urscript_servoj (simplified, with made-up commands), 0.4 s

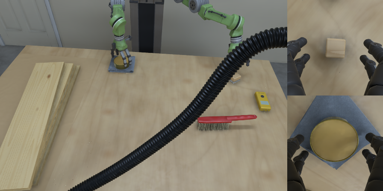R joints -11 12 66 24 135 128 99, 587 -94 913, 0 0 -100, 68 73 0, 117, tips 19 -67 146, 18 66 147, -18 66 147, -18 -66 146. L joints 35 42 36 22 25 -90 120, 649 600 960, 32 25 -91, 62 -79 0, 108, tips 18 62 147, 18 -62 147, -18 -62 147, -18 62 147. Torso joints 713. Camera 1725 173 1784, -69 -8 -72, -11 99 0
right: servoj([-0.1972, 0.2128, 1.1571, 0.4160, 2.3524, 2.2286, 1.7272])
right: rq_move(19)
right: set_thumb([0.019, -0.067, 0.146])
right: set_index([0.018, 0.066, 0.147])
right: set_middle([-0.018, 0.066, 0.147])
right: set_ring([-0.018, -0.066, 0.146])
left: servoj([0.6070, 0.7323, 0.6329, 0.3777, 0.4395, -1.5733, 2.0918])
left: rq_move(36)
left: set_thumb([0.018, 0.062, 0.147])
left: set_index([0.018, -0.062, 0.147])
left: set_middle([-0.018, -0.062, 0.147])
left: set_ring([-0.018, 0.062, 0.147])
set_torso([0.713])

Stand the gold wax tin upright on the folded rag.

right: servoj([-0.1973, 0.2070, 1.1016, 0.4463, 2.3868, 2.1732, 1.7616])
right: rq_move(18)
right: set_ring([-0.018, -0.066, 0.147])
left: rq_move(37)
left: set_ring([-0.018, 0.063, 0.147])
